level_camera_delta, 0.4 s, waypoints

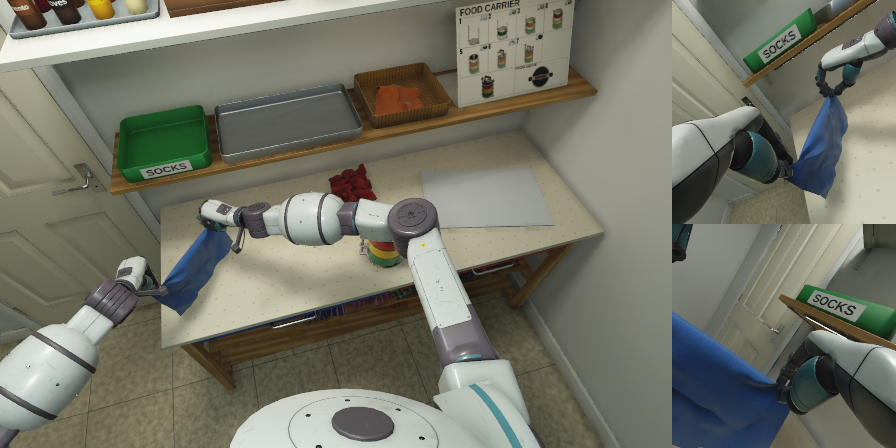R -431 1019 730, -44 87 24, -76 -50 42, 0, tips 23 51 151, 30 70 154, 6 71 153. L -537 965 484, -6 99 12, 39 14 -91, 0, tips 21 -49 155, 30 -66 156, 5 -62 155. Base. Camera 2036, -2 81 58, 100 2 0

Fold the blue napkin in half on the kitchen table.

R467508519505495506500t502519492i499486494m500494497 L497509506500492500500t503468487i499520491m501509495 B500500500
